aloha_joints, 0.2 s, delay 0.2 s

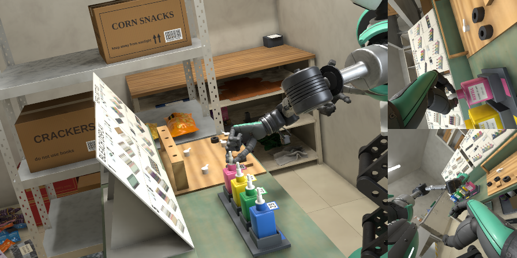R joints -27 12 -2 139 95 -80 14, 197 -6 183, -59 80 -1, 81 59 -1, 51, tips 15 14 124, 24 80 126, 6 80 125, -10 40 66, -21 39 60. L joints 102 56 -126 127 7 -98 51, 484 311 132, 26 86 -44, -96 25 -8, 3, tips 13 -34 124, 16 -59 126, 6 -45 64, -10 -43 56, -22 -42 52. Torso joints 256. Base. Camera 68 1492 707, 38 -86 -34, -92 -34 -17
[1.787, 0.972, -2.195, 2.216, 0.125, -1.702, 0.892, 0.03, 0.013, -0.034, 0.124, 0.016, -0.059, 0.126, 0.006, -0.045, 0.064, -0.010, -0.043, 0.056, -0.022, -0.042, 0.052, -0.476, 0.203, -0.037, 2.422, 1.661, -1.388, 0.250, 0.53, 0.015, 0.014, 0.124, 0.024, 0.080, 0.126, 0.006, 0.080, 0.125, -0.010, 0.040, 0.066, -0.021, 0.039, 0.060, 0.256, 0.000, 0.000, 0.000]

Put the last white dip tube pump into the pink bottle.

[1.798, 0.957, -2.153, 2.240, 0.183, -1.734, 0.878, 0.15, 0.013, -0.024, 0.124, 0.015, -0.069, 0.126, 0.006, -0.043, 0.067, -0.010, -0.043, 0.058, -0.022, -0.040, 0.054, -0.477, 0.203, -0.037, 2.423, 1.661, -1.388, 0.249, 0.53, 0.015, 0.013, 0.124, 0.024, 0.080, 0.126, 0.006, 0.079, 0.125, -0.010, 0.040, 0.066, -0.021, 0.039, 0.060, 0.256, 0.000, 0.000, 0.000]
